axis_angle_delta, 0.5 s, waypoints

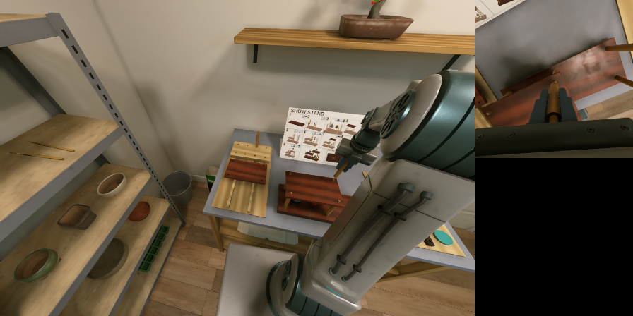R 466 -189 239, 9 -2 -100, -40 -92 -1, 15. Base. Camera 3 162 721, 68 10 -73, 15 -99 0

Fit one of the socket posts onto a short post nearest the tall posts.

position: 0.0 0.0 -3.1; rotation: 0.52 0.51 0.68 0.1; gripper: 0.0
base: 0.0 0.0 0.0
